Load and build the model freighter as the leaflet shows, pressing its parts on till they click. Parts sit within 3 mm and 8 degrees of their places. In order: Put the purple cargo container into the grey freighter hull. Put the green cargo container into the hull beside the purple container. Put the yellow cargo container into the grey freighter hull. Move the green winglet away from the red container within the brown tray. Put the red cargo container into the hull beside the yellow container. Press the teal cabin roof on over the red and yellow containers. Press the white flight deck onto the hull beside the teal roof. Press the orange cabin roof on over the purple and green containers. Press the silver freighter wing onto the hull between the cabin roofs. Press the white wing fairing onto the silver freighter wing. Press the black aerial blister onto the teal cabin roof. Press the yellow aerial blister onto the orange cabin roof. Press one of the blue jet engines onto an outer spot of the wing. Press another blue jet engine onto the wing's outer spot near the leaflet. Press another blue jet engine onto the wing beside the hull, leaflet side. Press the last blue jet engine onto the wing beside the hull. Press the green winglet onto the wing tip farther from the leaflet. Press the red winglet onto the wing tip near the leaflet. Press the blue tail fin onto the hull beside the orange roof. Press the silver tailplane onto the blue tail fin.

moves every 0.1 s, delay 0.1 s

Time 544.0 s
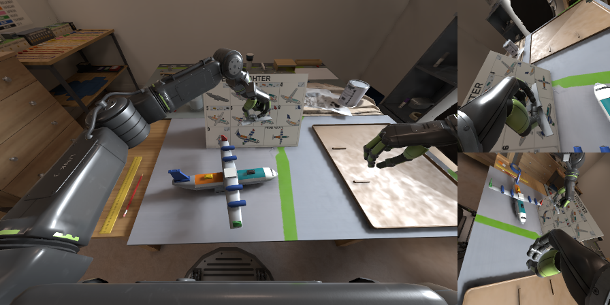C549 R600581313500600500413500549004t515537624i524556625m506556625r490541566l479539559e635553233 L525586366500600500408500461002t518466607i520442609m506455563r490458556l478458551e443551314 E500549

B502511500
hold
hold
hold
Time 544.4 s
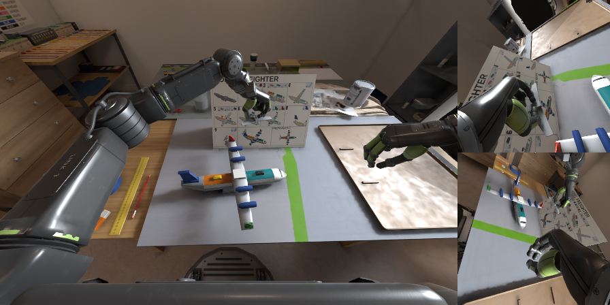C549 R600581313500600500413500549004t515537624i524556625m506556625r490541566l479539559e635553233 L525586366500600500408500461002t518466607i520442609m506455563r490458556l478458551e443551314 E500549

hold
hold
Lt502491495
hold
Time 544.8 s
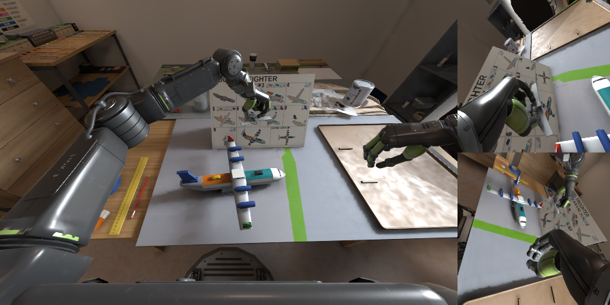C549 R600582313499600500413500549004t515537624i524556625m506556625r490541566l479539559e634553234 L525586366500600500408500461002t518466607i520442609m506455563r490458556l478458551e442551314 E500549

hold
R489499501500502500500 L492499493500505500500
R476500504500505500500 L483499487500512500500
R461501507500509499500 L473499480500520500500
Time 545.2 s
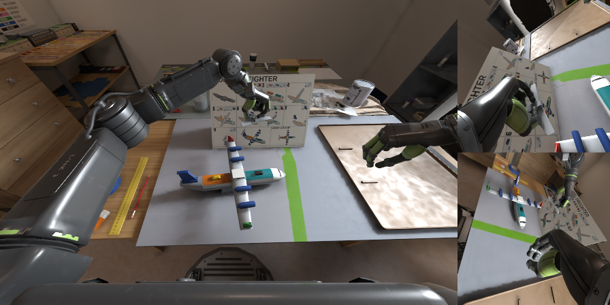C549 R598582313499600500413499550004t515537624i524556625m506556625r490541566l479539559e634553234 L524586365500600500407500464002t519466607i520442609m506455563r490458556l478458551e440552314 E500549

R450502509500512500500 L467499473499526501500
R442503511500513500500 L462499469499531501500
R438504512501515500500 L459499466498534501500
R436504512501516500500 L458498465498535501500e477504494
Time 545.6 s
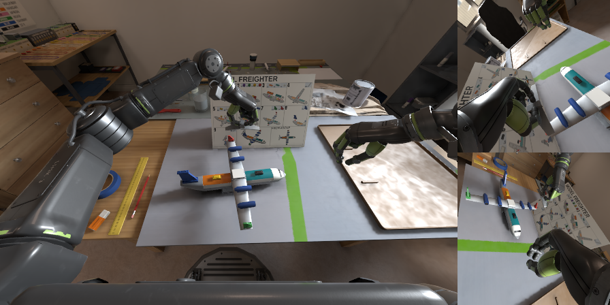C549 R578583317500600499423500563004t515537624i524556625m506556625r490541566l479539559e634550241 L510586354499600500400499500002t519466607i520442609m506455563r490458556l478458551e429556313 E500549

R436504512501515500500e488482552 L458498465498535501500
R438506512500515500500 L458499465497535501500
R442510511501514500500 L458500465497536501500
R454521508501511500500 L458499465497536501500
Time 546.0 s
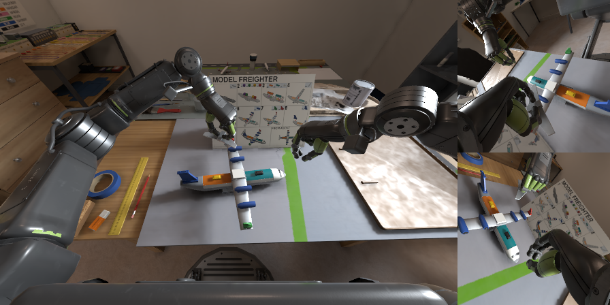C549 R551586323500600499439501579004t515537624i524556625m506556625r490541566l479539559e629543263 L492586339497600498414499550002t519466607i520442609m506455563r490458556l478458551e419558310 E500549

R468529506501508500500 L458498465497535501500e481493493
R482532503 L459499465497535501500e478480492
R493530500500502500500 L461500466497533501500e477477490
R498525499 L469510473498527501500e482483491
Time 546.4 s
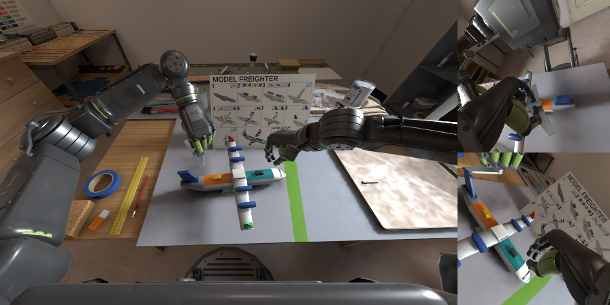C549 R536597326500600500449500586004t515537624i524556625m506556625r490541566l479539559e621543280 L475586324496600497451500587002t519466607i520442609m506455563r490458556l478458551e411556306 E500549

R500520499 L478520481498519501500e489490494
R500511500 L489522490498510501500e495494497
L496519497499503500500e498500499
R500499499 L499511499
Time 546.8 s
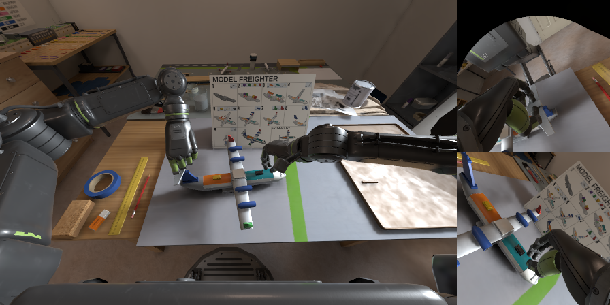C549 R535606326500600500450501586004t515537624i524556625m506556625r490541566l479539559e620547282 L465593316494600496479502598002t519466607i520442609m506455563r490458556l478458551e405551303 E500549

L500504499
hold
hold
hold
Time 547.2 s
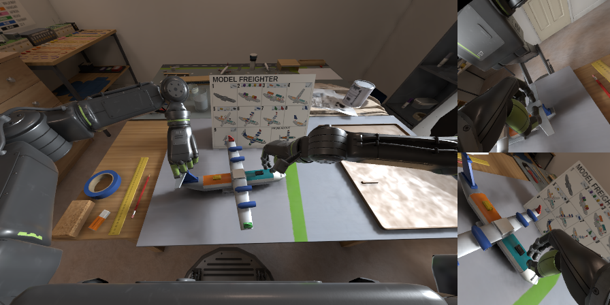C549 R535606326500600500450500586004t515537624i524556625m506556625r490541566l479539559e620547282 L465597316494600496479503598002t519466607i520442609m506455563r490458556l478458551e404551303 E500549

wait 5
R500499498
hold
hold
hold
Le501494500
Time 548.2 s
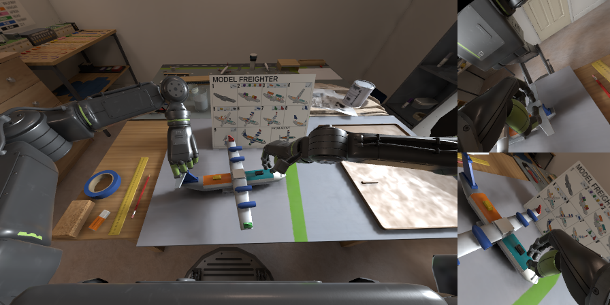C549 R536606326500600500450500586004t515537624i524556625m506556625r490541566l479539559e620547282 L465597316494600496479503598002t519466607i520442609m506455563r490458556l478458551e404551303 E500549

Le501482500
Le501475499
Le502476499
Le504476499
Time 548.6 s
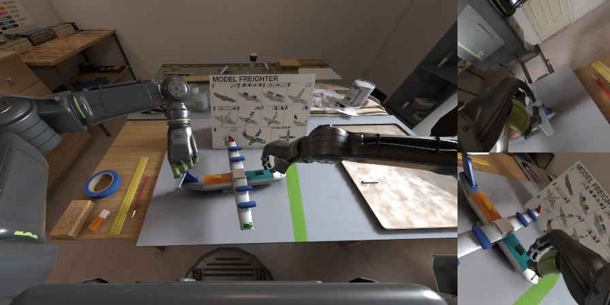C549 R536606326500600500450500586004t515537624i524556625m506556625r490541566l479539559e620547282 L465596316494600496479503598002t519466607i520442609m506455563r490458556l478458551e405545302 E500549

Le506474499
Le506475498
hold
R499499499
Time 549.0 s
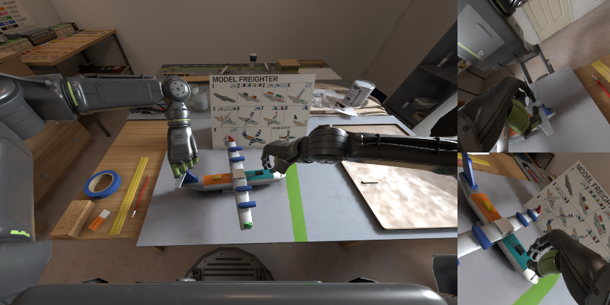C549 R536606326500600500450500586004t515537624i524556625m506556625r490541566l479539559e620547282 L465596316494600496479503598002t519466607i520442609m506455563r490458556l478458551e407534302 E500549

hold
Le501497500
hold
hold
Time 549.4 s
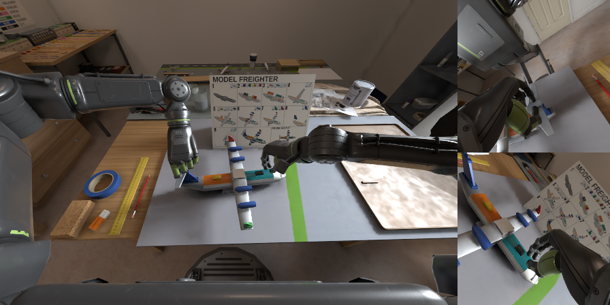C549 R535606326500600500450500586004t515537624i524556625m506556625r490541566l479539559e620547282 L465597316494600496479503598002t519466607i520442609m506455563r490458556l478458551e407533302 E500549

hold
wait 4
L500498500501501502500
L500498500501501504500
L500498499501502505500
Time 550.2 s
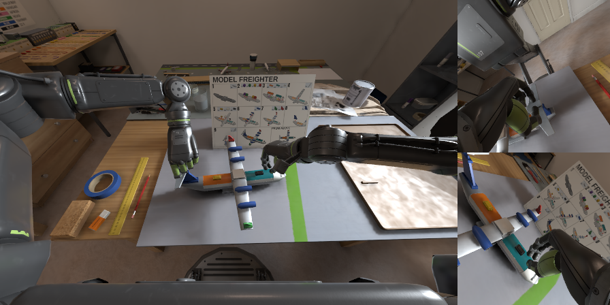C549 R535606326500600500450500586004t515537624i524556625m506556625r490541566l479539559e620547282 L465597316493600496480502598002t519466607i520442609m506455563r490458556l478458551e408532302 E500549

L500498499501502506500
L500497499501502506500
L500498500500502505500
L500498500500502505500
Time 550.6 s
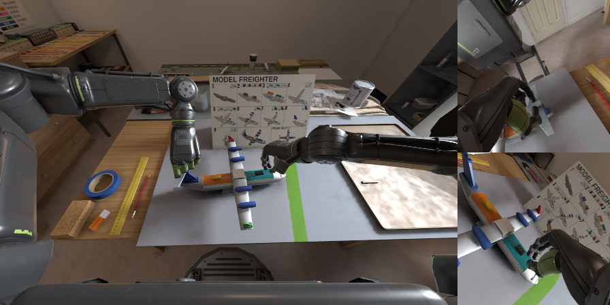C549 R535606326500600500450500586004t515537624i524556625m506556625r490541566l479539559e620547282 L464596316484599498482499598002t519466607i520442609m506455563r490458556l478458551e411531303 E500549

L499499499500502505500
hold
hold
hold
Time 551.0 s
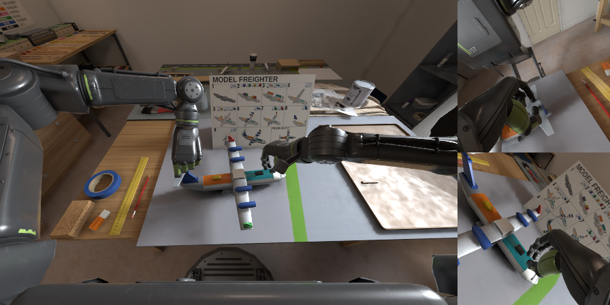C549 R535606326500600500450500586004t515537624i524556625m506556625r490541566l479539559e620547282 L464596316478598498485499599002t519466607i520442609m506455563r490458556l478458551e414530305 E500549

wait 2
L499499500499500499500
L499500500498500499500
L499501501498501499500
L499501501498501498500
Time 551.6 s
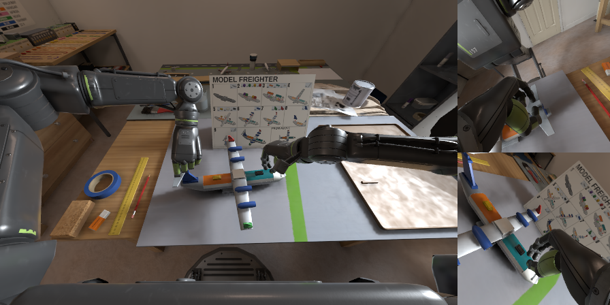C549 R535606326500600500450500586004t515537624i524556625m506556625r490541566l479539559e620547282 L464596316479598497485500599002t519466607i520442609m506455563r490458556l478458551e414531305 E500549

L499500500
hold
hold
hold
hold
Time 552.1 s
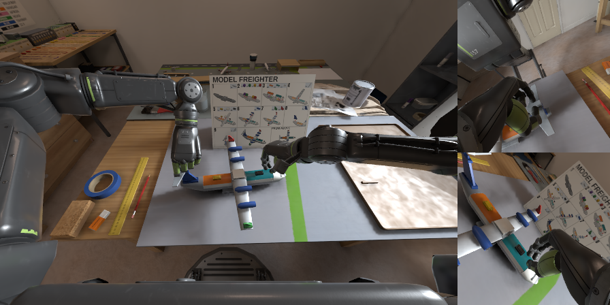C549 R535606326500600500450500586004t515537624i524556625m506556625r490541566l479539559e620547282 L464596317481598495486502599002t519466607i520442609m506455563r490458556l478458551e414532305 E500549

R500502500 L499501499499500500500
R499506501 L500502498
R499508500 L500502497499501501500
R499508499 L500502498
R500507499 L500502498500500500500
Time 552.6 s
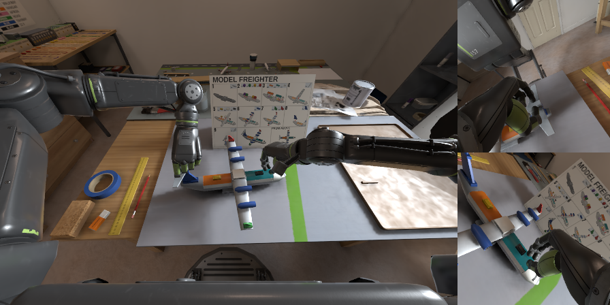C549 R535609326500600500450501586004t515537624i524556625m506556625r490541566l479539559e620549282 L464597316480598494486504599002t519466607i520442609m506455563r490458556l478458551e414532305 E500549

R500506499 L501502498
R499504499 L500501498e502498500
R499502499500500500500e499499501 L500501498
Ri500502501e499497501 L500501498
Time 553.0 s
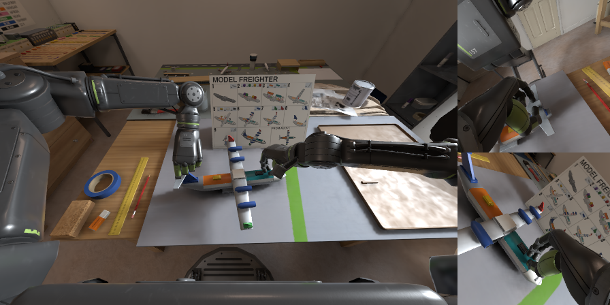C549 R535611326500600500450500586004t515537624i524555625m506555625r490541566l479539559e620550282 L464598316480598494486504599002t519466607i520442609m506455563r490458556l478458551e415532306 E500549

Rm500502500 L500501499
Rt500500501i500503501m500502501 L499501500
Rm500502501 L499501500
Ri500504501
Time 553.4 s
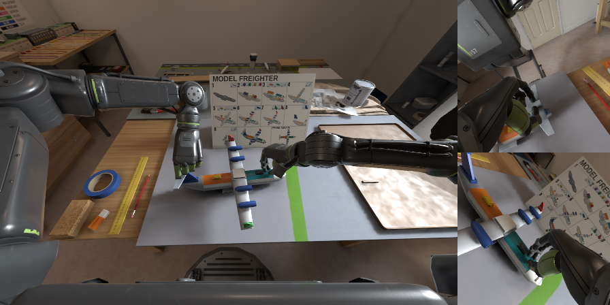C549 R535610326500600500450500586004t515537624i523555625m506556625r490541566l479539559e620548283 L465598316480598494486504599002t519466606i520442608m506455563r490458556l478458551e415532306 E500549

hold
hold
Ri501503501
Rt500499500
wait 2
Lt500496498i500505498
Lt500500501i500501500
Lt500502500i500498500
Ri501503502 Lt500505500i500495500
Lt499507500i499491500m500501503r500501502l500501501
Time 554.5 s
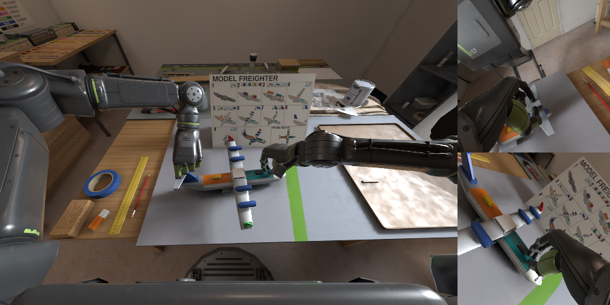C549 R535610327500600500450500586004t515537624i523556625m506557625r490541566l479539559e620548283 L464598316480598494486504599004t519468607i520441608m506455563r490458556l478458551e415532306 E500549

Ri502504501 Lt499503500i498494500m500500506r500501504l500500503
Rm501500500 Lt499500500m500501507l500501503
Rm500499500 Lm500500506r500501506l501502506
L499497499500500499500m500500505
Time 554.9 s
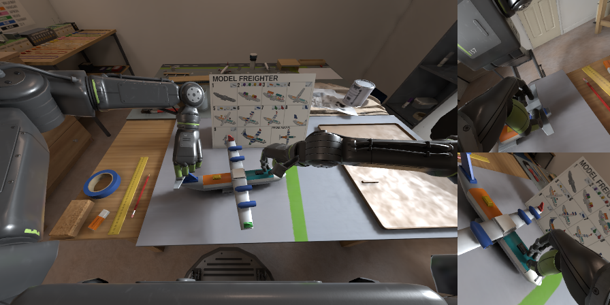C549 R535610327500600500450500586004t515537625i524556625m507557625r490541566l479539559e620548283 L464599316480598494486504599011t518472607i518434608m506456570r490459560l478459554e415532306 E500549

Ri501505502 L499494499501500498500m500500503r500501505l500500503
L499493500501500496500i500501499r500500502l500500502
L499495500501500495500r500500502
Ri501506501 L500497500502500494500
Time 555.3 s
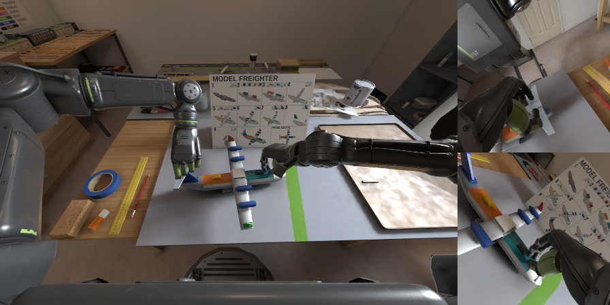C549 R535610327500600501450500586004t515537625i524556626m506556625r490541566l479539559e620548283 L464597316484599495487503599010t518471607i518435608m506457574r490460565l478460559e413532305 E500549

Rm500501500 L500498500502500494500
L499498500502500494500l501500500
L499499499502501494500e492499496
Ri501506502 L499499499502500494500
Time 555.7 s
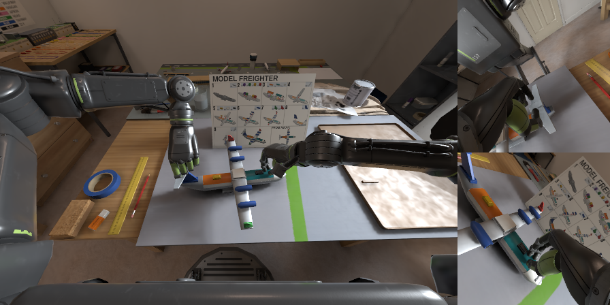C549 R535610326500600500450500586004t515537624i524556625m506557625r490541566l479539559e620548283 L465596317493600498487501599010t518471607i518435607m506457574r490460566l479461559e409532303 E500549

L500499500502500494500
L499499500501500496500
hold
hold
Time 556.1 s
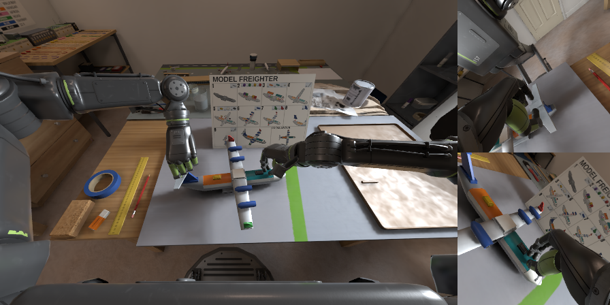C549 R535610327500600500450500586005t515537625i524556625m506557625r490541566l479539559e620548283 L465596317500600500487500599010t518471606i518435607m506457574r490460566l479461559e406533301 E500549

Lt500495500i500505500
hold
Li501505500
Lt500498500i501505500
Li501505500
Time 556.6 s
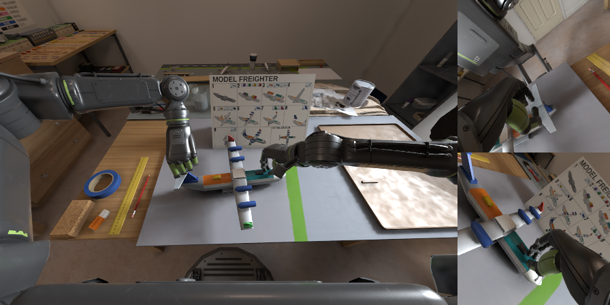C549 R535610326500600500450500586005t515537625i524556625m506557625r490541566l479539559e620548283 L465596317500600500487500599003t518467607i518440608m506457574r490460566l479461559e406533301 E500549

Ri501507502 Lt500498500i500505500
Lt500497500i500505500
Lt500497500i500505500
Lt500497500
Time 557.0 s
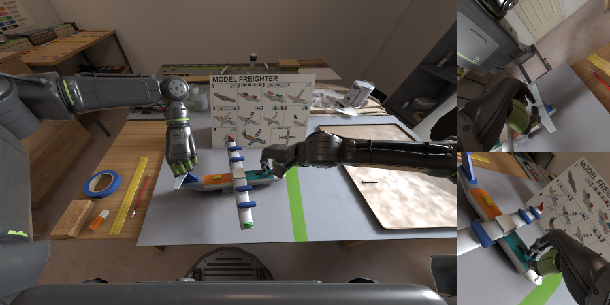C549 R535610326500600500450500586005t515537625i523556625m506557625r490541566l479539559e620548283 L465596317500600500487500599000t518464607i519446608m506457574r490460566l479461559e406533301 E500549

Ri502507501 Lt500497500
L500500499t500496500
L500502499t500495499
R499502500 L500504499t500498499i500502499r500500499
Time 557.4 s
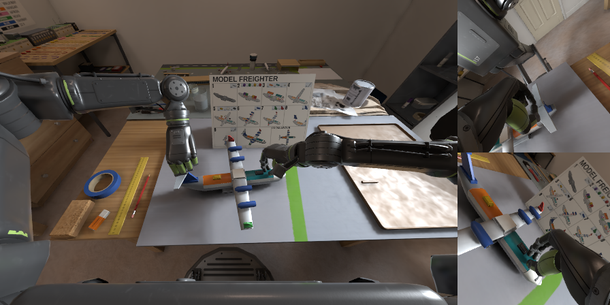C549 R535610326500600500450500586005t515537625i524557625m506557625r490541566l479539559e620548283 L465596317500600500487500599000t518461607i519448608m506457574r490460566l479461559e406533301 E500549

Ri502506502 L499504500t501498498i501503498m500500498r500500497l500500498
R499503500 L499503500m500500497
R499504500m500499500 L499504500t500498498m500500497r500500497l500500497
R499506500 L499506500m500500497r500499497
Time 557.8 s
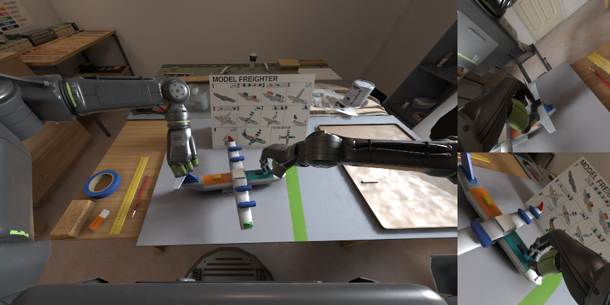C549 R535611327500600500450500586005t516537625i524557625m506557625r490541566l479539559e620548283 L465598317500600500487500599000t518460606i520449607m506457572r490460564l479461558e406534302 E500549

R499508500 L499509500t500495498i500505498
R499510500t499500500 L498511501t501491496i501508497m500500497r500499498l500499498
R499512500i501507503m500500501 L499513501i501508496m500500497r500500497l501499498
R499513500 L499515502m500500497r500499497l501499498
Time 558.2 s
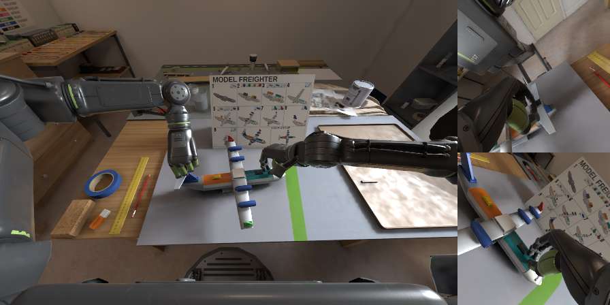C549 R535611327500600501450499586005t515537624i524556625m506556625r490541566l479539559e620549284 L465599317500600500487500599000t517460605i520450606m507456569r490459561l478460555e406535303 E500549

R500514500m500501501 L498515502i501508497m500500497l500499498
R500514499m500502500 Lr500499498l500500498
R500509499t499501499 L496509503m500499498r500499498l500499498e499501500
R500504499i502509502 L498504502i501507498e499498499
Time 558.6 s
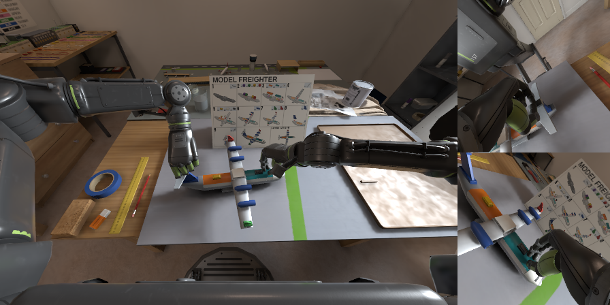C549 R535611328499600502450498586004t515536625i523555626m506556625r490541566l479539559e619549284 L465599317500600500487500599000t518460604i520450605m507456565r490458558l478459553e406535303 E500549

R500499499t500502500 L499497502t501495498i501503499m500500501r500500501l500500501e500496499
R500493499t501500501 L499490501t500502500i499495501m500500504l500500503
R499492500 L499484500t500507501i498490501m500501509r500501505l500502504
Ri501503500 L499482498t500507501i499490501m500500509l501502506
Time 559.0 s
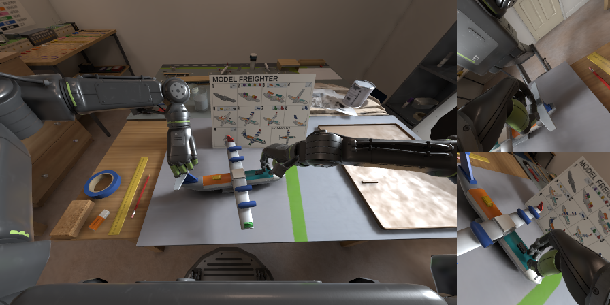C549 R535610326500600500450500586007t514537624i524561627m506557625r490541566l479539559e620548282 L465597317500600499487501599000t518460605i520448607m507456565r490458558l478459553e406533301 E500549

Ri500500499 L499485498i499494501m500500505
Ri499496499 L499490499m500500502r500500502l501501503
Ri499494499 L500495500r500500502
Ri499493499 Ll500500501
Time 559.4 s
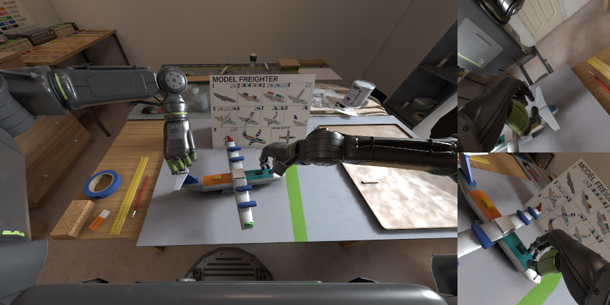C549 R535609326500600500450500586008t515537625i525563627m506557625r490541566l479539559e620548282 L465591317500600500487500599004t518467606i518439608m507456574r490459563l479461559e406531301 E500549

Lr500500502
hold
Lr500501501
Lr500501501
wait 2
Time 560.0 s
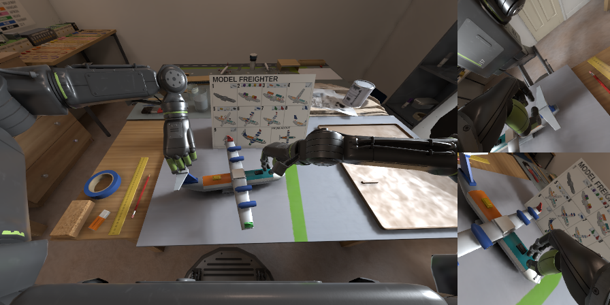C549 R535609326500600500450500586005t515537625i524556626m506557625r490541566l479539559e620548282 L465591317500600500487500599004t518467606i518439608m507457574r490460566l479461560e406531300 E500549

hold
hold
L500500499
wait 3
R500490499t500506500i500494500m500495500 L500489499t499512500i499488500
R500479499 L498477498t498519506i497477508e500488496
R499468499m500495500 L492466496t496520511i497479510e495483491
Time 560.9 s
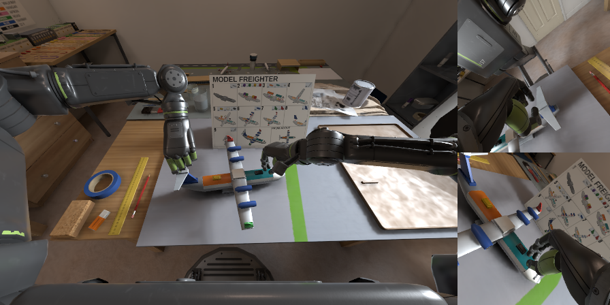C549 R535607326500600500450500586003t515538625i524555626m506556626r490541566l479539559e620547282 L465590317500600500487500599009t517470606i518436608m507457574r490460566l479461560e406530300 E500549

R499460499t500502499m500501500 L485461493t497514509e488484486
R499455500t500493500i501507501m500509501 L472469487t497507505e478490480
R501454499t500478501i502521502m500521501 L463481483e470497475
R507454496t500469500i502533500m500523500 L466490485t501501500e474501478
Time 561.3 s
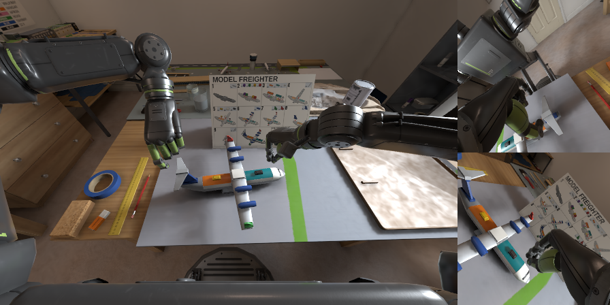C549 R535591326500600500450500586000t515540625i524552626m506556626r490541566l479539559e620540280 L458575314500600500487500599040t513491617i515415618m507457574r490460566l479461560e400524294 E500549

R517458492t500475499i499522499m500522499 L477495489t502500500e483502485
R529471487i498514498m500514499 L489498494e492501493
R537484484 Lt501500500
R532492486i499503499 L501499499500500500500
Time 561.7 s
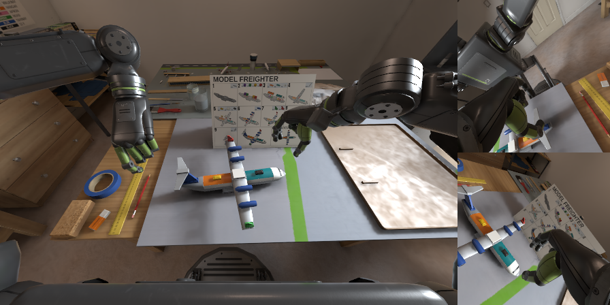C549 R543574323500600500450500586057t515510625i525582626m506583626r490541566l479539559e625535272 L448572309500600500487500599041t514492617i515415618m507457574r490460566l479461560e393524287 E500549

R521496490t500499500
R509498495 L499500500
hold
hold
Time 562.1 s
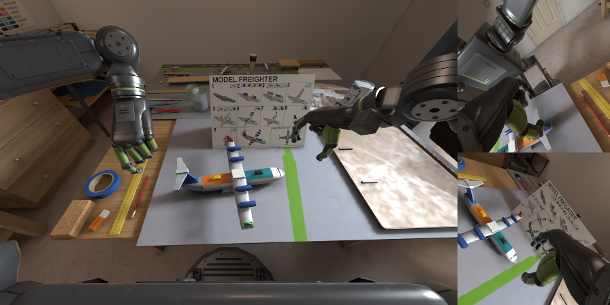C549 R553572319500600500450500586062t515508625i524585625m506585626r490541566l479539559e630540261 L448573309500600500487500599041t515492617i515415618m507457574r490460566l479461560e392525287 E500549

hold
hold
R500499499
hold
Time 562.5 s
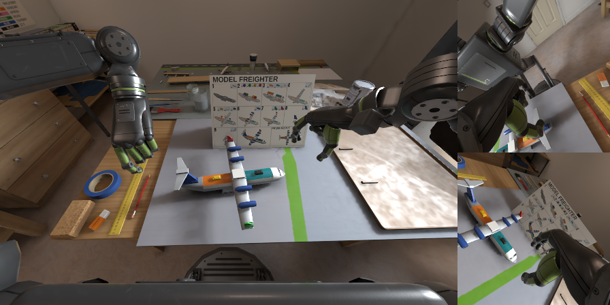C549 R553572319500600500450500586062t515508625i524585625m506585626r490541566l479539559e630539261 L448573309500600500487500599041t515492617i515415618m507457574r490460566l479461560e392525287 E500549

hold
hold
hold
hold
